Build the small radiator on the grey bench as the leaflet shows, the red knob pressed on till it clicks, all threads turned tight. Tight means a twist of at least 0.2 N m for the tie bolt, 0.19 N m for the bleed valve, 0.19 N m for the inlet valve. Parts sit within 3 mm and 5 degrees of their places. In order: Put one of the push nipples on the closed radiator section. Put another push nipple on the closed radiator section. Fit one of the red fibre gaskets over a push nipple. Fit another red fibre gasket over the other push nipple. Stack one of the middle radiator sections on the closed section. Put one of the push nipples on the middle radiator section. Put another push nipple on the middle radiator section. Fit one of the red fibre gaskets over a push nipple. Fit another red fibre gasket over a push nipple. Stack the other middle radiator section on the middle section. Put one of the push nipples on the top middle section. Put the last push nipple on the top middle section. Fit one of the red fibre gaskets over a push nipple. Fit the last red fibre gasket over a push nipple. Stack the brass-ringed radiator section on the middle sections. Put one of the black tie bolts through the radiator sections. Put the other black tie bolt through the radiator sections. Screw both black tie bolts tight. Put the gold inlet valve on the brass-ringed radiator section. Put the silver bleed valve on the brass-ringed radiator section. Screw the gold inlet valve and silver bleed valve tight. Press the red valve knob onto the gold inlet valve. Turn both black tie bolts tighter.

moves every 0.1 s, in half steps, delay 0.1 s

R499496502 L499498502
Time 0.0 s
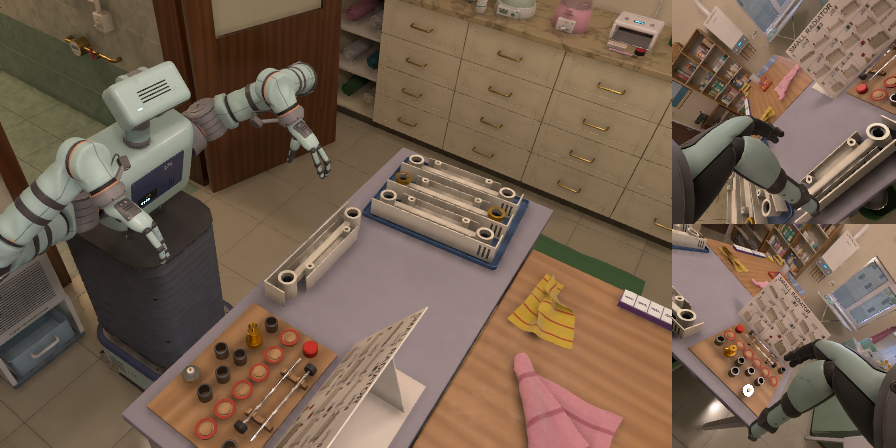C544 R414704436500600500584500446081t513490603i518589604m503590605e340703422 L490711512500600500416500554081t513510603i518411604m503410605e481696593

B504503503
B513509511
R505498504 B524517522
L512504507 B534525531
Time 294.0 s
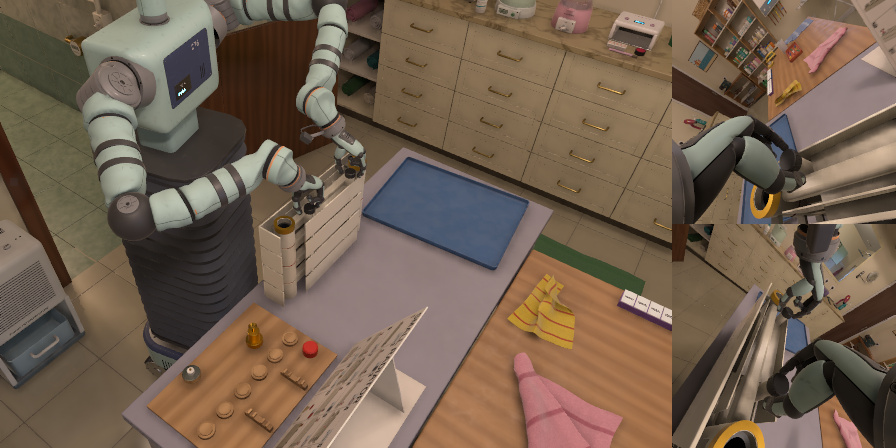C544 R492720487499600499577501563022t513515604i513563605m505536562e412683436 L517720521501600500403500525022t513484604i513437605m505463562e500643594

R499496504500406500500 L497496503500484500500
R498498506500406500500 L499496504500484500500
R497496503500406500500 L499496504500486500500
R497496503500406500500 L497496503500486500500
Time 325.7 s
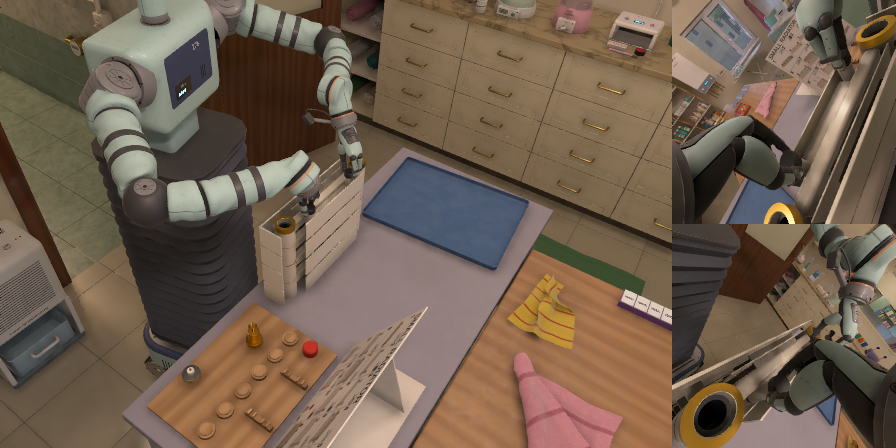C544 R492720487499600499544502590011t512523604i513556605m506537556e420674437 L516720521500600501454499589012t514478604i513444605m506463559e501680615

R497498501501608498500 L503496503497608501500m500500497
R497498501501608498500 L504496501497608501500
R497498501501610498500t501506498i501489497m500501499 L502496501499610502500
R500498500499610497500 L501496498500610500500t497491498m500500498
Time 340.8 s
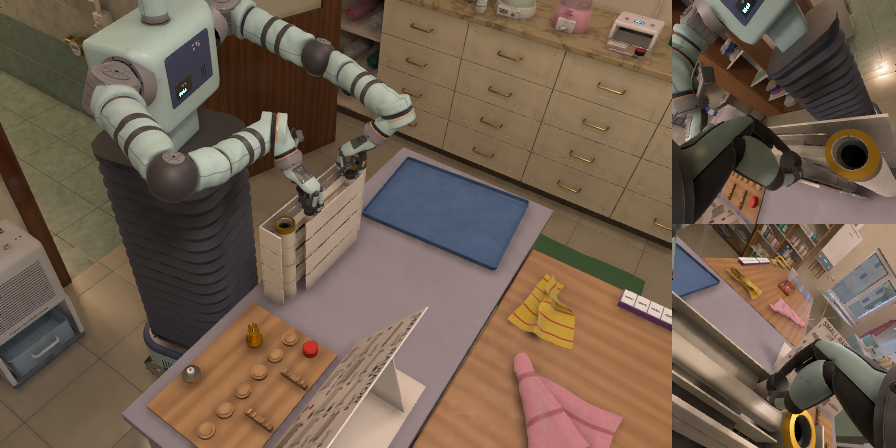C544 R492720486500600500575500434012t512523604i513558605m505538553e431664442 L517720522500600500598500520012t513477604i513443605m505463553e493672578

L495496502501488498500t500502500i500499500
L497496503500454500500t499502500i500498500e521528561
L498498506498420499500t499503500i500497500
Ri501489497 L497498508498406499500t499505500i500496500m500501504
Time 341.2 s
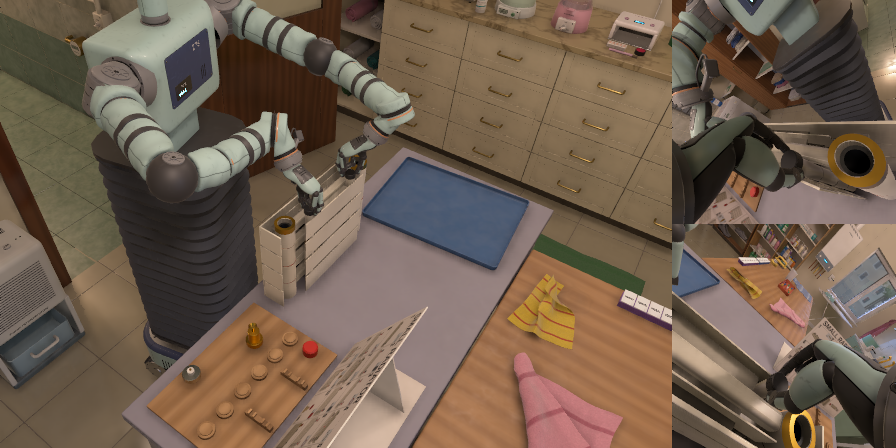C544 R492721486500600500575500434012t512523604i513558605m505538553e431663442 L517720521500600501594499535016t514480604i513441605m505463553e496674584

L496496505497402501500m500501506
L497496503497402501500m500501507
L497496503498402499500m500500505
L497498503498402499500m500500504
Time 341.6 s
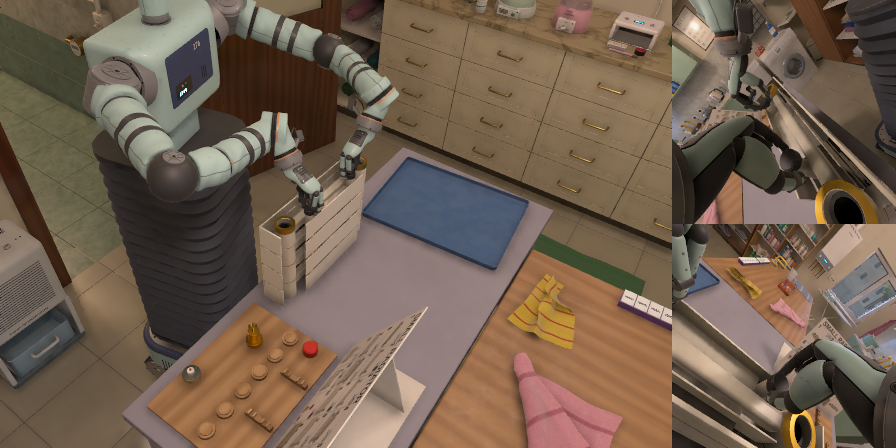C544 R492720486500600500575500434012t512523604i513558605m505538553e431663442 L517720522501600501546499589021t513484604i513437605m505464558e500681607

L497496501497404501500
L496496501497404501500e502492518
L496496501500404500500
L497498501500402500500
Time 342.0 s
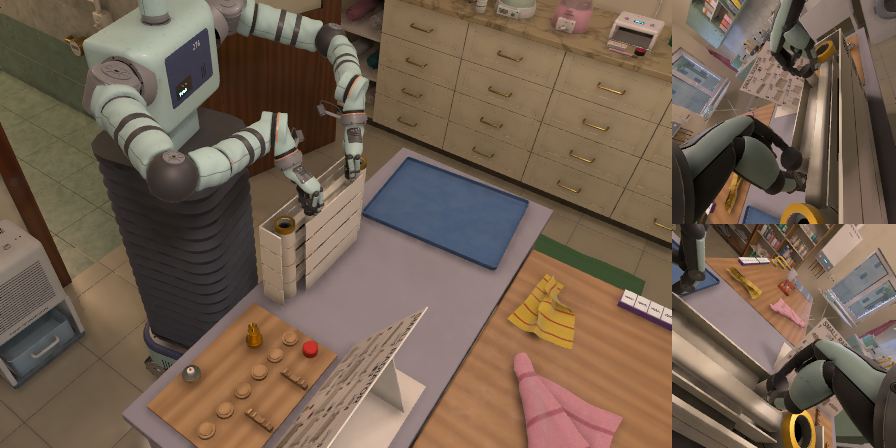C544 R492721486500600500575500434012t512523604i513558605m505538553e431664442 L517720522500600501473499596022t513484604i513437605m505464562e501679617

L497496501497408501500
L500494500488440509500
L502494501480472514500
L501496504477486517500
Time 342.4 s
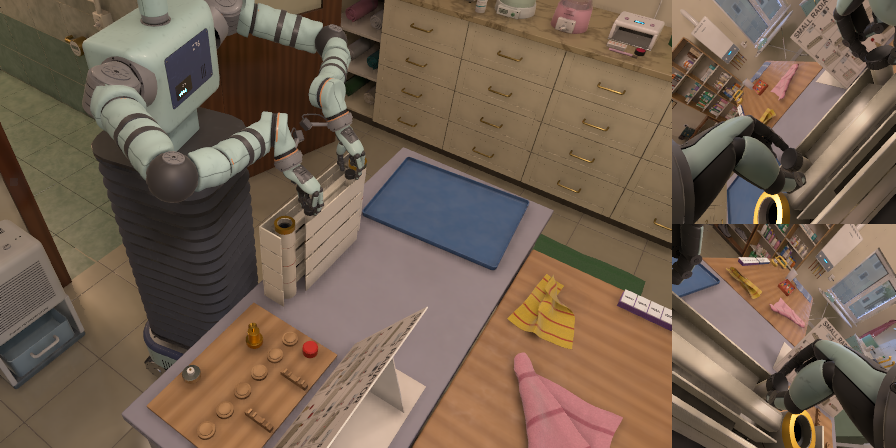C544 R492721486500600500575500434012t512523604i513557605m505538553e431664442 L517720521497600496422500562022t513484604i513437605m505464562e501679613

L500498506475488516500
L500498506473488516500
L500498506473488516500
L500498506473488516500
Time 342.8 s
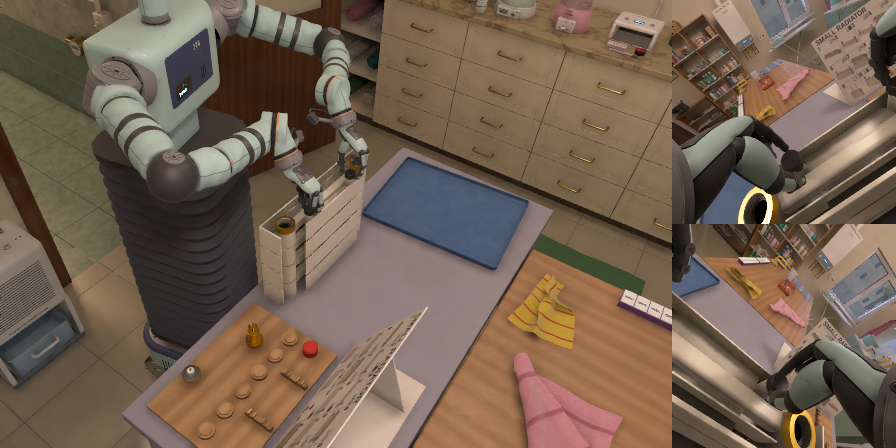C544 R492720486500600500575500434012t512523604i513558605m505538553e431664442 L517720521486596477416500554022t513484604i513437605m505464562e499684619

L497500508473490516500
L497500508474490514500
L498498506472488513500
L498500506472488513500
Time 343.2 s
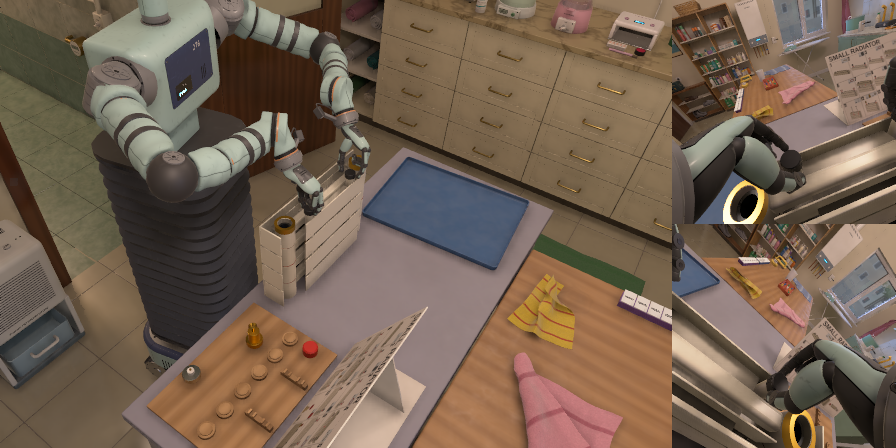C544 R492720486500600500575500434012t512523604i513558605m505538553e431664442 L517720522477587456411500546022t513484604i513437605m505464562e496690626

L498500506473488511500
L498500506471488511500
L498500506473490511500
L497500503483494507500
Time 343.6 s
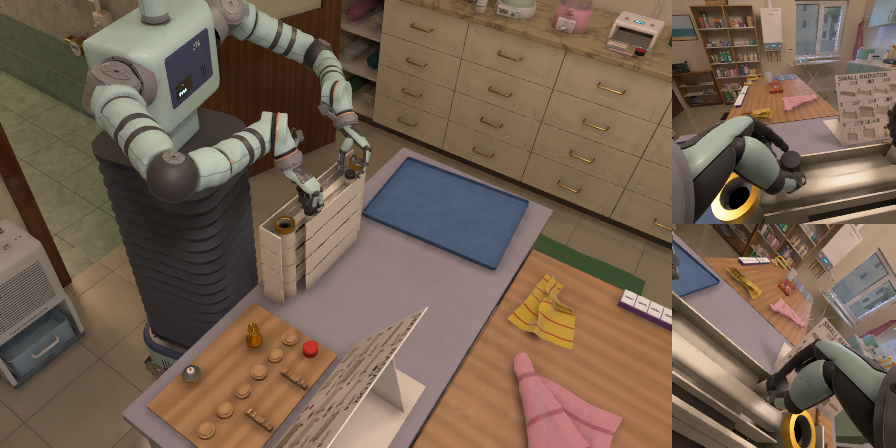C544 R492720486500600500575500434012t512523604i513558605m505538553e431664442 L517720522474573436407500537022t513485604i513437605m505464562e491699631

L497498501
hold
hold
hold
hold
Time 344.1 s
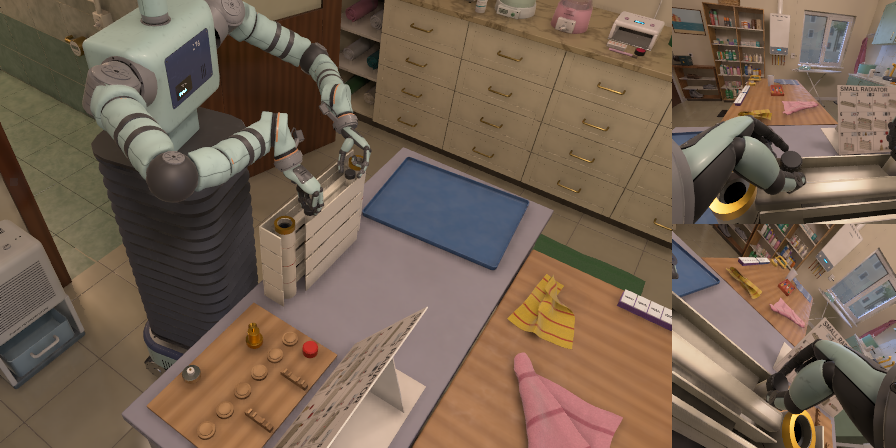C544 R492720486500600500575500434012t512523604i513558605m505538553e431664442 L517721522474567430406500535022t513485604i513437605m505464562e489702633

L496496501
hold
L496496501
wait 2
R495496502500504500500t500504499i501492498
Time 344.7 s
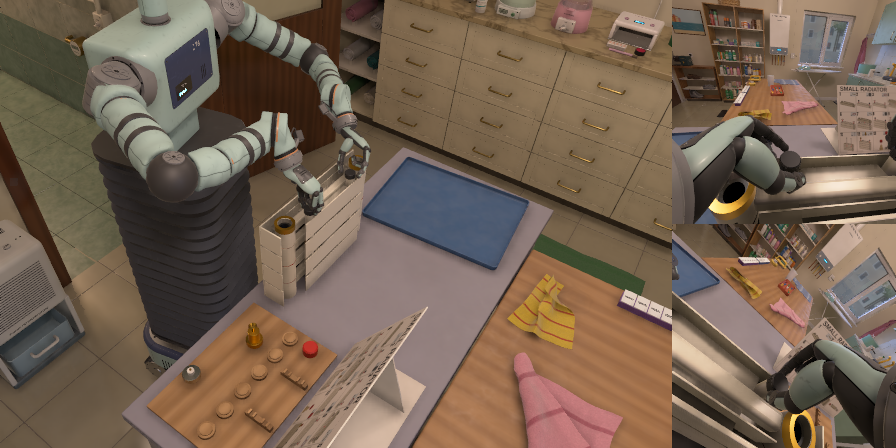C544 R492720486500600500575500434012t512523604i513558605m505538553e431664442 L517720522474567430406500535022t513485604i513437605m505464562e489702632

R496496501500506500500t500501500i500497500
R497496501500502500500t500499500i500501500
R497496503500490500500t500499500
R496498501500456500500t500498500i500502500
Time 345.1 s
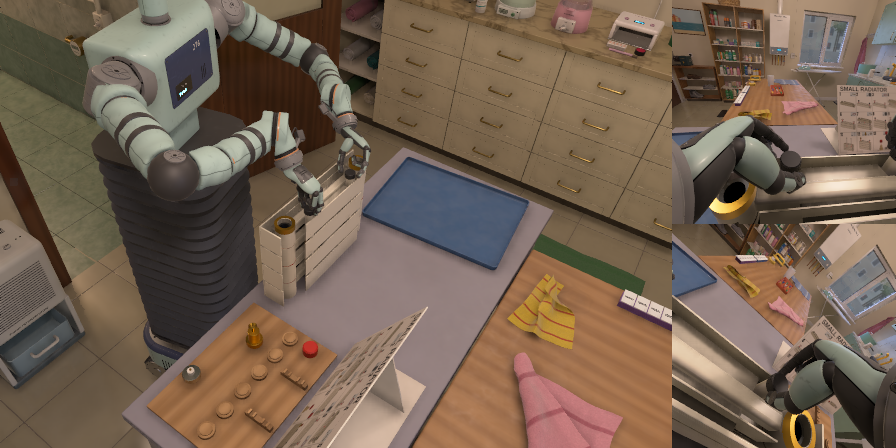C544 R492720487500600500575500433014t512522604i513559606m505538553e431663443 L517720522474567430406500535022t513485604i513437605m505464562e489702632

R496498499500422500500t500497500i500502500
R496498499500408500500t500496500i500503500
R498496499502404501500i500503500e439494467
R498496499502404501500t500496500i500502500m500500501
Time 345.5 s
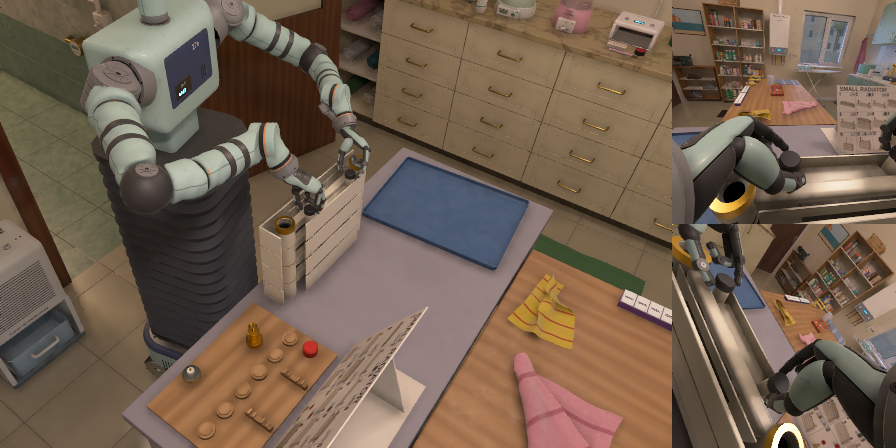C544 R492721487499600499599501485018t512519604i513562605m505538553e421666436 L517720522474567430406500535022t513485604i513437605m505464562e489702632

R499496502501404498500t501497500i500500499m500499505
R499498502503406499500i500499500m500498506
R499498502502406501500m500499506
R502496501502404501500m500500505
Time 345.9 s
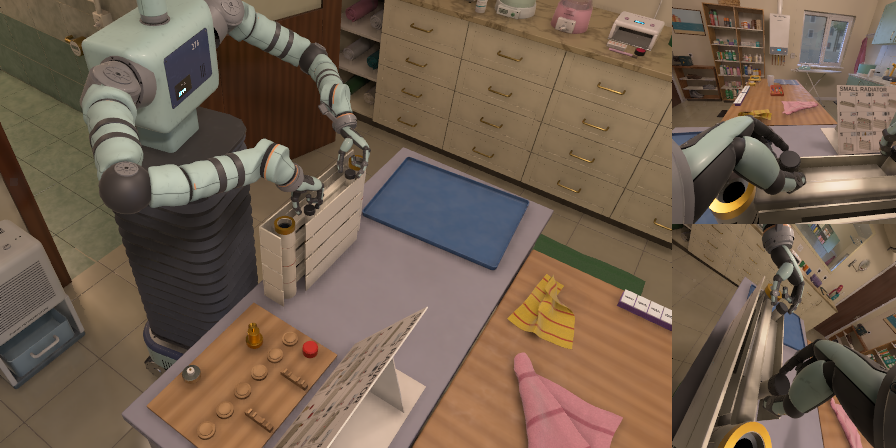C544 R492721486499600499583502555021t513516604i513563605m505536558e414663433 L517720522474567430406500535022t513485604i513437605m505464562e489702632

R499496502503404499500
R499496502503404499500
R499496504500406500500i500501500m500500501
R497496503500406500500m500500501
